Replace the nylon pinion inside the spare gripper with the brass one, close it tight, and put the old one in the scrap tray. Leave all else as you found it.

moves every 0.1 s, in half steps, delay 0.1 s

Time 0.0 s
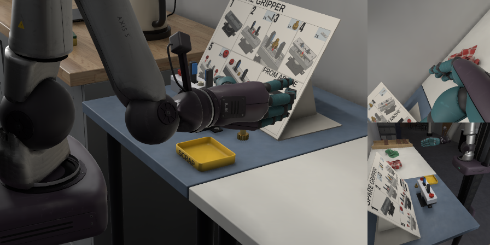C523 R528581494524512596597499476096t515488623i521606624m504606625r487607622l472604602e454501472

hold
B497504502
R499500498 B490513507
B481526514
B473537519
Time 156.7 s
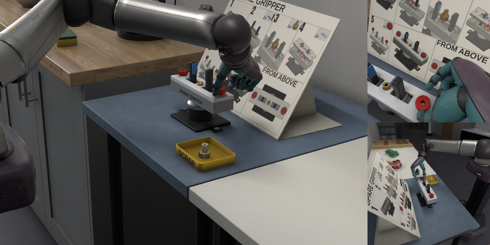C523 R523614583464584541576500565025t512517625i515570625m506544574r490540566l479538559e440564572

R465500455
R503498456t501501500
R526498452t499500500e540504485
R531500449e546510485
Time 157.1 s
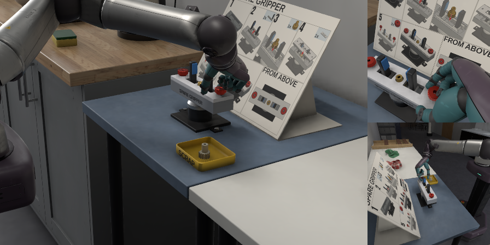C523 R517614580465584541576500566020t516524624i516573626m506544575r490540566l479538559e437562573

R547500477500498500500t499500500i499495499
R558498519500496500500i499491499
R534498539
R494500538i500499500
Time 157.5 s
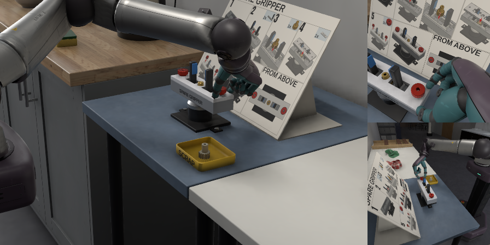C523 R524614576464584541575500566019t515523624i515571625m506544574r490540566l479538559e444564571

R471498541
R468498544e460504519
R452498516500496500500e461502516
R441500475500494500500t505506500e468496511
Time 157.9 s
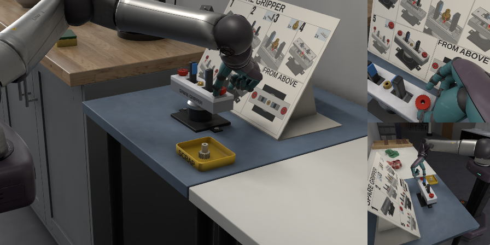C523 R523614583464584540574500567024t511518625i515570625m506544574r490540566l479538559e441564572

R467500454500494500500t503505500e494496501
R505498455t501501500
R527498456t499500500
R534498450
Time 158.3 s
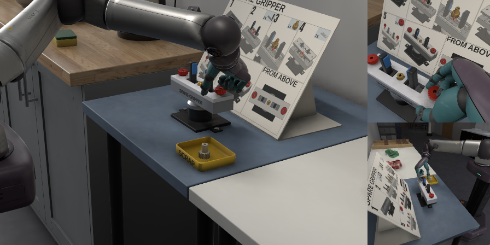C523 R517614580463584539572500569020t516524624i515573626m506544574r490540566l479538559e438563573

R548498479500498500500
R557498521500494500500i500491499e549514481
R532498542e520514495
R492500539i500499500
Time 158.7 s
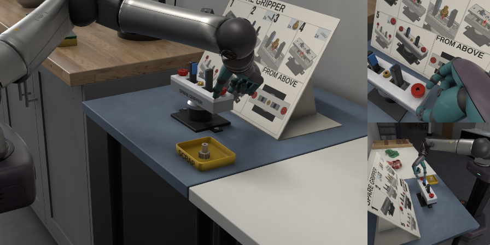C523 R524614576462584539571500570019t515523624i515571625m506544574r490540566l479538559e446564569

R470498539i500501500
R465498542502500499500
R452498512502496499500t504503500
R442500472502494499500t505506499e469492510
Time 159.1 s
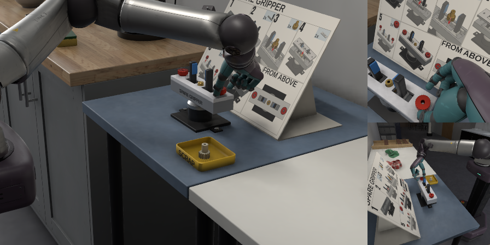C523 R523614583461584538570500571025t511517625i515570625m506544574r490540566l479538559e443564571

R468498453500494500500t503505499e498500501
R508498456t500501500
R530500457
R532500447
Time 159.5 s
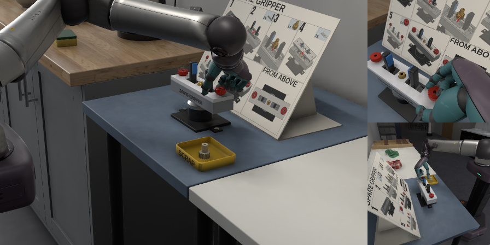C523 R517614580460584537568500574019t516524624i516573625m506544574r490540566l479538559e441564572

R520500450
R508498465i500491499
Ri500492499
Ri500496500
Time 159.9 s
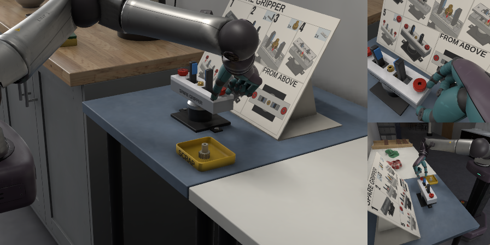C523 R521614573460584537568500574020t515523624i515572625m506544574r490540566l479538559e446564569

Ri500500501
Ri500501500
R516498515i500501500
R543496544501502502500i500501500
R541496558503504501500e512510497
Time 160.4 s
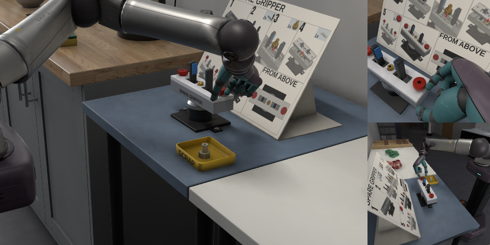C523 R521614573460584537568500574019t515523624i515570625m506544574r490540566l479538559e447564569

R507496548
R474498539
R465496543
R459498531500498500500
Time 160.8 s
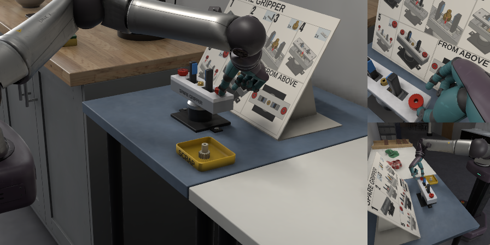C523 R525614581460584538569500573021t513521624i515571626m506544575r490540566l479538559e446564569

R442500490500496500500t505505500e461496516
R453500458500494500500t504508499
R489498454t501503500
R522498458t499500500
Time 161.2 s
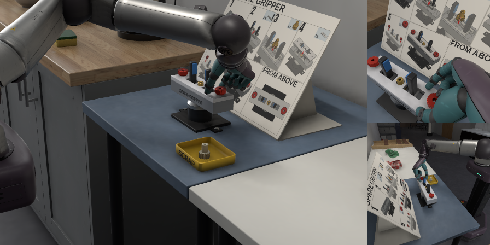C523 R517614582460584537568500574020t516523625i515571626m506544575r490540566l479538559e440563572

R533498453t499499500
R541498465i499497499
R556498506500498500500i499493499e546514480
R545498538500496500500i500492499
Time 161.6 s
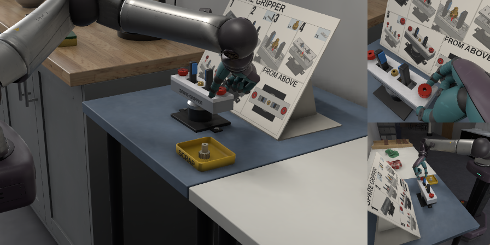C523 R521614576459584537567500575022t515523624i515576626m506544575r490540566l479538559e446563569

R507500543i500498500
R474500535
R463498542i500501500
R458498527502498499500
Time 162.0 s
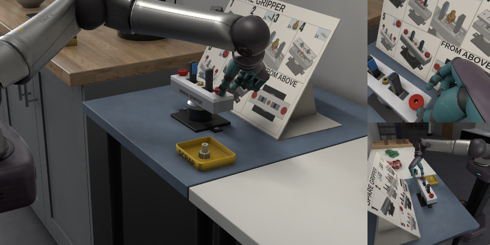C523 R525614581458584536565500576021t512521624i515570625m506544574r490540566l479538559e448564569

R443500488500494500500t505505500
R455500457t505508500e482474500
R493498452500496500500t501503500e513474485
R523498460
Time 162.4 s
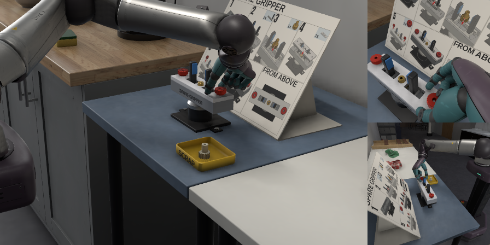C523 R518614583458584535564500577020t515522624i515571625m506544574r490540566l479538559e442562571

R536500454t499499500
R543498466500498500500
R555498509500496500500i500493499
R542498542i500492499
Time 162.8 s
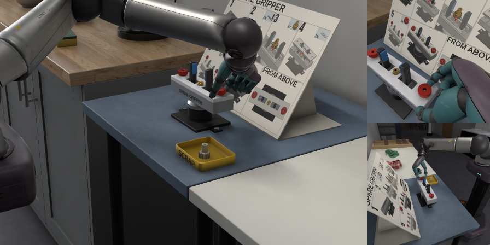C523 R521614576457584534563500578022t515523625i515576626m506544574r490540566l479538559e448560567

R506498544500496500500i500498500
R473498535e470500517
R461498539i500501500e460504524
R455498526502498499500
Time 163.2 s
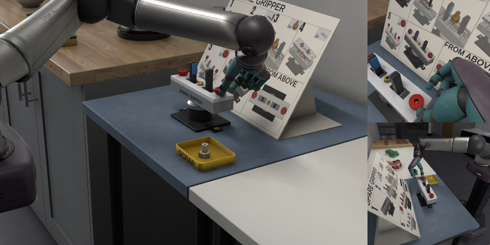C523 R525614581456584533561500579021t513521625i515570625m506544574r490540566l479538559e450561566

R444500485502496499500t504505500
R458500454t504508499
R494498452500496500500t501503499
R526498461t500501500
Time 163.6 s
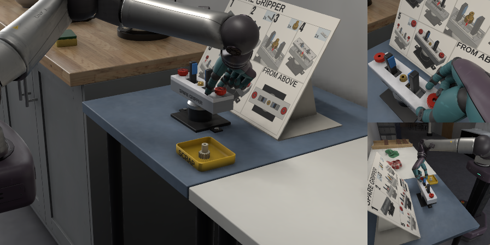C523 R518614583456584533560500580020t515522625i515571625m506544574r490540566l479538559e444560569

R539500457t499499500
R545500469e547490468
R554498511500498500500i499493499e545492469
R539498543500494500500i500492499
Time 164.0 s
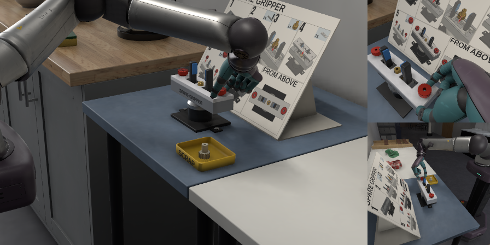C523 R522614576456584532558500581022t515523624i515576626m506544574r490540566l479538559e450560566

R503498543i500498500
R472498534
R461498539i500501500
R454498524
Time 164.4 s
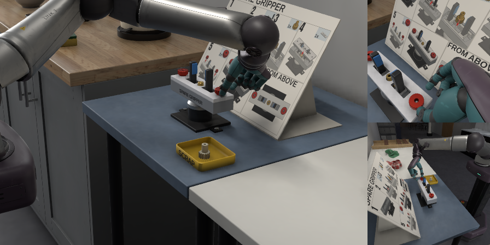C523 R525614581455584531556500583020t513522624i515570625m506544574r490540566l479538559e452558564

R445500482502496499500t504504500e463490516
R458500454t504508500
R497498453500496500500t501503500
R528498462t500501500
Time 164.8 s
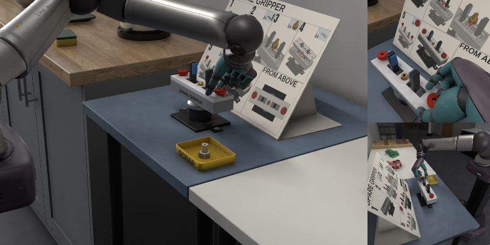C523 R517614581455584530555500583020t515523624i515571625m506544574r490540566l479538559e446557567

R539498457t500499500
R534498450
Rt500499500i500493500
Ri500490499
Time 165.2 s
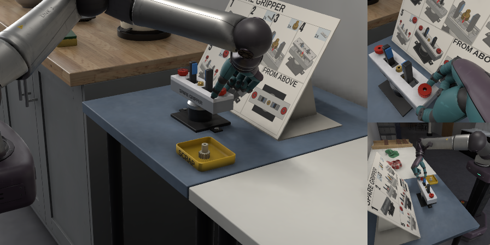C523 R521614575454584530554500584023t515523624i515578626m506544574r490540566l479538559e451557564

hold
Ri500497500
R501500497i500501500
R504500503i500502500
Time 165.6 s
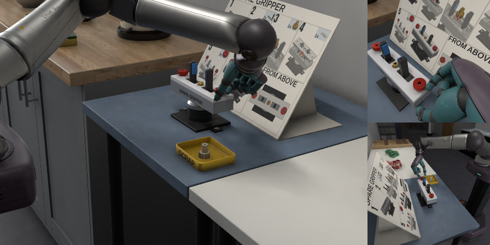C523 R522614573454584530554500584018t515523624i515569625m506544574r490540566l479538559e453557563

R524500535500496500500i500502500
R536500565500492500500
R516500561e506518504
R482500537
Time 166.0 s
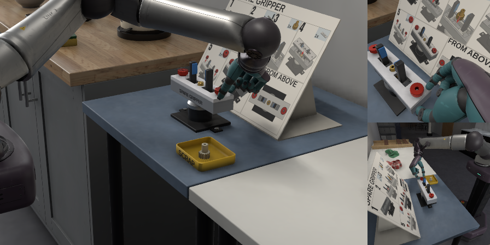C523 R525614577453584529553500585019t515523624i515571625m506544575r490540566l479538559e454558562

R459498531
R454498533502498499500
R450498502502496499500t503503500
R450500460502494499500t504507500
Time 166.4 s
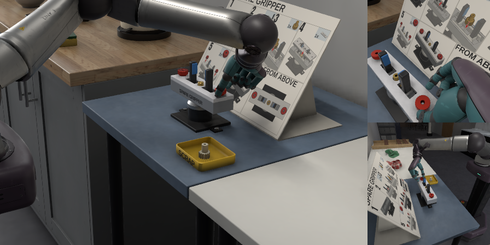C523 R522614583453584528551500586025t512517625i515571625m506544575r490540566l479538559e451559565

R481500447e504472485
R516498459t500501500
R538498464
R546498462
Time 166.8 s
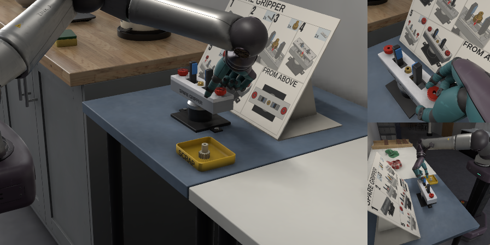C523 R517615579453584527549499587019t516524625i515572626m506544575r490540566l479538559e449555564

R549498496498498501500i499495500
R547498537500494500500i500492499
R515498550
R480500536i500499500
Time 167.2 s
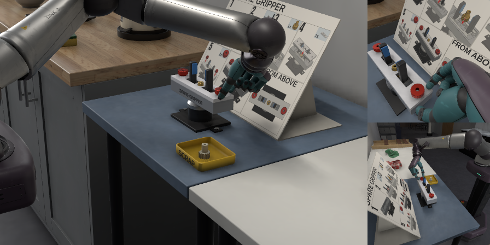C523 R525614578452584526548500588019t515523625i515571626m506544574r490540566l479538559e456557560

R458498529i500501500
R455498531
R451500499500498500500e463492520
R451500459500494500500t505507499e478478504
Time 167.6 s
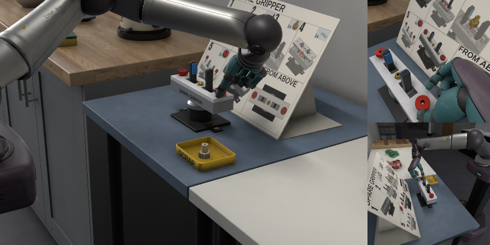C523 R522614583452584526546500589025t512517625i515571625m506544574r490540566l479538559e453556562

R483500446e506474484
R517498461t500501500
R539498466
R547498464
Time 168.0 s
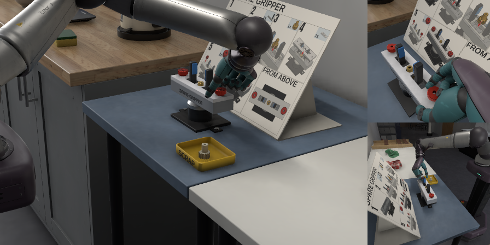C523 R517615579451584525544500590019t516524624i515571625m506544574r490540566l479538559e451552562

R549498496500498500500i499495499
R546498540500496500500i500492499
R514498551
R477500535i500499500
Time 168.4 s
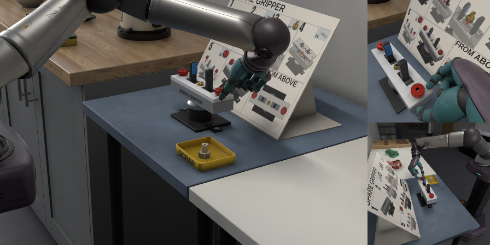C523 R525614578451584524543500590019t515523625i515571625m506544574r490540566l479538559e458554558

R458498527i500501500
R453498527
R449500496500496500500
R452502456500494500500t506507499e478488509
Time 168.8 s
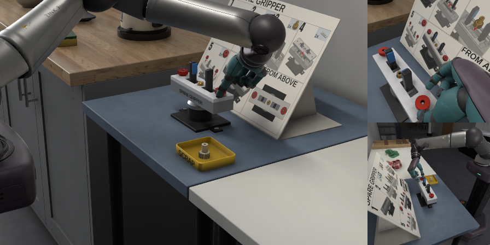C523 R522614583451584523542500591025t511517625i515571625m506544574r490540566l479538559e454553560

R484500448t503506499e505498496
R520498464t501502499e529512486
R542498468t499499500e545518478
R548500466
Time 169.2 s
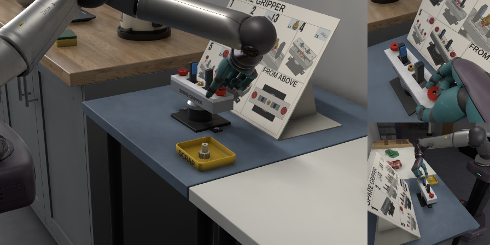C523 R518615579450584522540500592019t516524624i516573625m506544574r490540566l479538559e453552561

R548498499500500500500i499495500
R542498542i500492500
R511498550
R476498534i500499500
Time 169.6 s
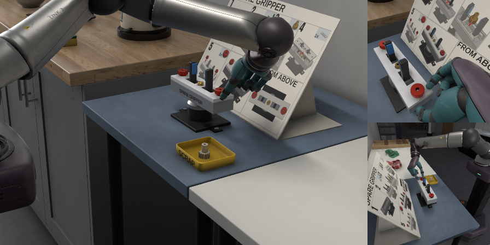C523 R525615577450584522539500592020t515523624i515572626m506544574r490540566l479538559e459555557

R457498525
R451496528i500501500
R449500496
R454502456t506507500e474486510
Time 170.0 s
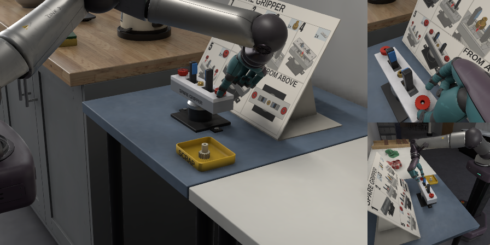C523 R522614583450584521539500592025t511517624i515570626m506544574r490540566l479538559e455554560

R485500445
R521498461t501502500
R542498468t499500500
R545500460
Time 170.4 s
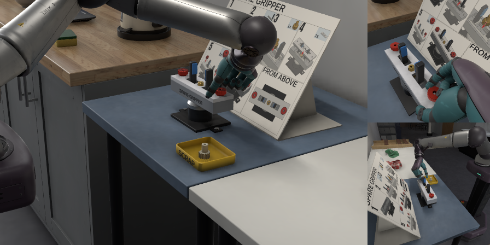C523 R518615579450584522539500592019t516524624i516572626m506544575r490540566l479538559e453552561

R534498459t499499500i499495499
R517498470i500492498
Ri500492498
Ri500497499
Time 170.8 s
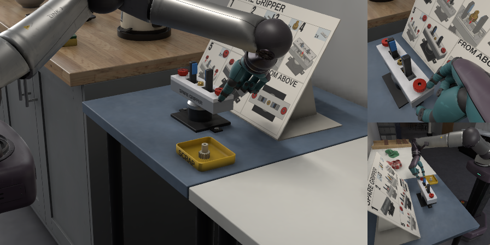C523 R524615573450584522539500592020t515523624i515572625m506544574r490540566l479538559e459554557

Ri500500501
Ri500501501
R509498518
R523498558i500501500
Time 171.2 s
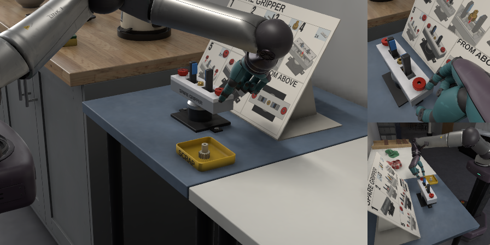C523 R524615573450584521539500592019t515523624i515570626m506544574r490540566l479538559e459554557

R516498570
R488498548
R462498527
R452496530e458490527
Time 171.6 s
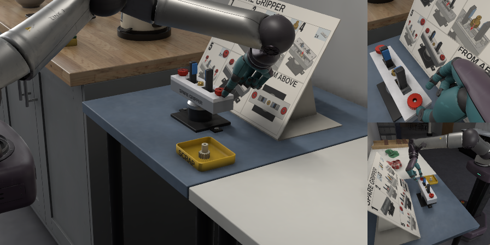C523 R526615582450584521539500592020t515523624i515571626m506544574r490540566l479538559e459555557

R451498515e459490524
R449500472t504505500e466486517
R468500447t504508500
R504498454
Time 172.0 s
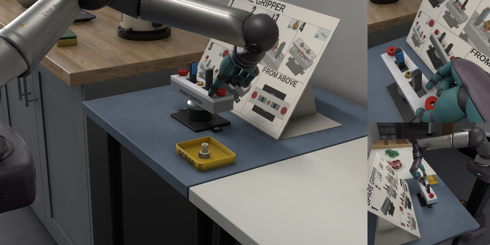C523 R518615582450584521539500592021t515522624i515571626m506544574r490540566l479538559e452553561

R534498468t500501500
R545500465t499499500
R550500478i499497500
R549498523i499494499
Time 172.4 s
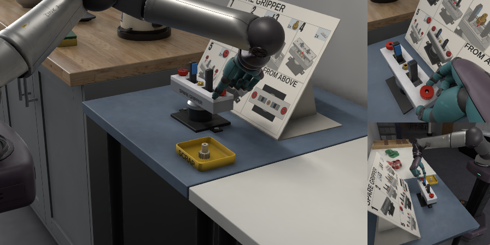C523 R522615577450584521539500592022t515524624i515577626m506544575r490540566l479538559e455553559

R529498550i500493499
R492500544i500498500
R464498526
R452496530i500501500
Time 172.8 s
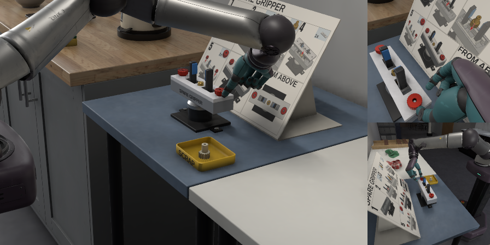C523 R525615582450584521539500592020t514522624i515570626m506544574r490540566l479538559e459555557

R449498514e459490524
R449500472t505505500e466486517
R466502448t506508499
R504498454
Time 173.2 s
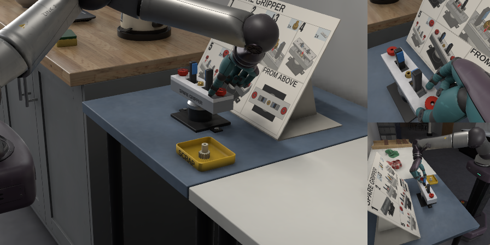C523 R518615582450584521539500592020t515522625i515571625m506544575r490540566l479538559e452553561

R534498468t500501500
R545500465t499499500
R548500479t498499500
R549498523t499499500i500493499
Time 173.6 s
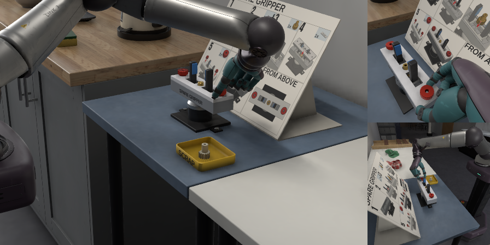C523 R522615577450584521539500592022t516524624i515577626m506544575r490540566l479538559e455553559

R529498550i500492499
R492498544i500498500
R464498526
R452496530i500501500e456490528
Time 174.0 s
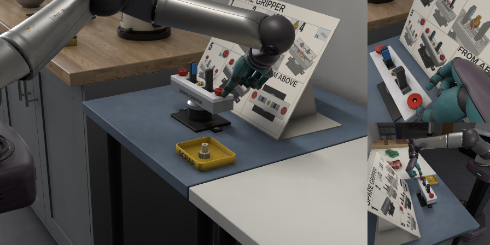C523 R525615582450584521539500592020t514522624i515570625m506544574r490540566l479538559e459555557

R451498513
R449500472t504505500
R469500446t504507500
R504498454t501503500
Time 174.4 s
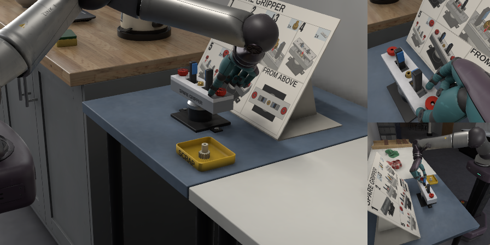C523 R518615582450584521539500592020t515522624i515571625m506544574r490540566l479538559e452553561

R534498468t500501500
R546500467t499499500
R543500470
R531498496i499494500
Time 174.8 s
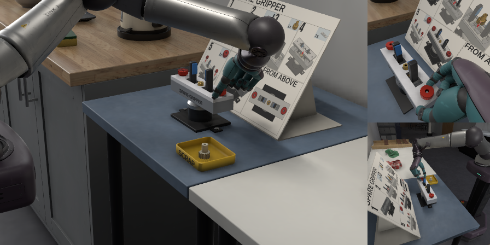C523 R522615577450584521539500592022t516523624i515577626m506544574r490540566l479538559e455553559

R514498520500492500500i500492499
R499498530500480500500i500496500
R489500523500468500500i500499500
R483500515500460500500i500501500e523512487
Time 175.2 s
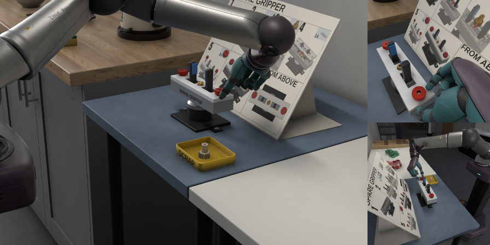C523 R524615579449584518534500594019t515523625i515570625m506544574r490540566l479538559e459555557

R485498510500464500500e523504482
R488498503
R494498501
hold
